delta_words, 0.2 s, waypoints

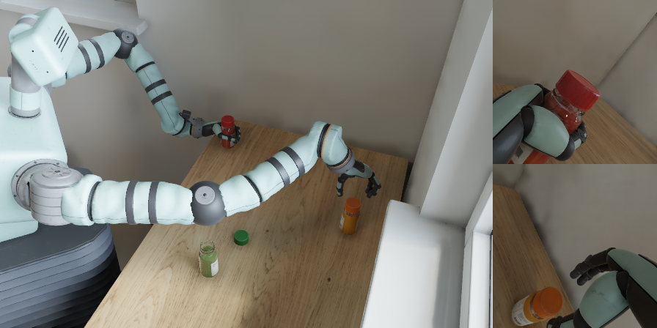R 262 855 838, -1 100 0, 100 1 7, 56, tips 12 5 104, 18 73 105, 4 73 105. L -30 948 1152, 66 12 -74, -74 -1 -67, 0, tips 13 -36 100, 17 -44 101, 4 -34 98. Camera 997, 0 67 74, 100 0 0

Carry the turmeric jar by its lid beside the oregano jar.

R right 1 down 1 open 1t500500500i500500500m500500500 L right 0 tipaway 0t501477488i500513494m500506496
